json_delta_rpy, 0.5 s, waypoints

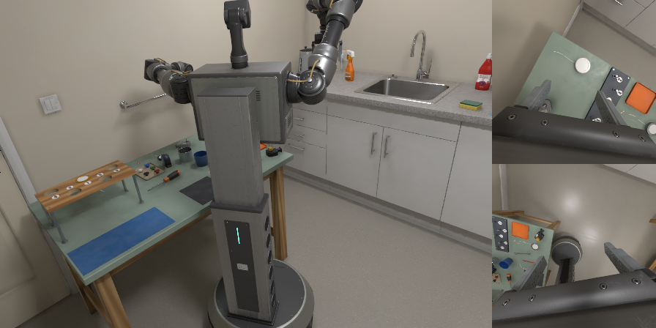R 565 -267 514, 0 0 -100, 0 -100 0, 110. L 655 492 222, 36 -8 -93, -21 -98 0, 84. Base. Camera -1144 -423 870, 83 31 -47, 30 -95 -10

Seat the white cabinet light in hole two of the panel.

{"right": {"position": {"x": -1.5, "y": 1.7, "z": 0.8}, "rotation": {"roll": -0.1, "pitch": -0.2, "yaw": 0.0}}, "left": {"position": {"x": -3.5, "y": 2.2, "z": 1.3}, "rotation": {"roll": 0.0, "pitch": -0.2, "yaw": 0.0}}, "base": {"forward": 44.9, "left": -2.1, "turn_left": -5.4}}
